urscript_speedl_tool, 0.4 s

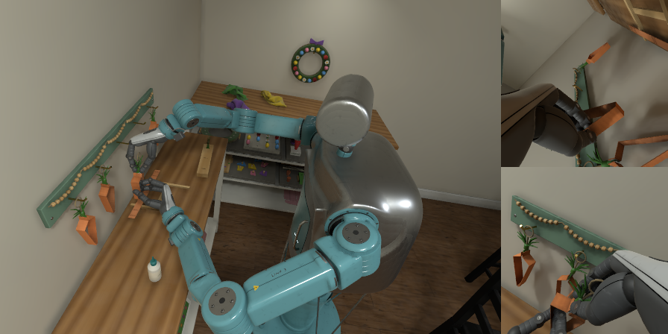R -263 569 654, -15 92 -36, -99 -15 2, 2, tips 16 37 124, 22 55 125, 4 54 125. L -264 634 623, -99 -5 15, -16 26 -95, 0, tips 15 -43 123, 21 -52 124, 4 -53 124. Base. Camera 825, 9 62 78, 99 -14 0

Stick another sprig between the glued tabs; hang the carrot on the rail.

speedl(in_tool([0.009, -0.002, 0.020, 0.00, -0.40, -0.05]), a=5) # right
rq_move(255) # right
set_thumb([0.000, 0.000, 0.000]) # right
set_index([0.000, 0.000, 0.000]) # right
set_middle([0.000, 0.000, 0.000]) # right
speedl(in_tool([0.000, 0.000, 0.000, 0.00, 0.00, 0.00]), a=5) # left
rq_move(255) # left
set_thumb([0.003, 0.000, 0.000]) # left
set_index([0.000, -0.002, 0.003]) # left
set_middle([0.001, 0.003, -0.002]) # left
set_base([0.000, 0.000, 0.000])
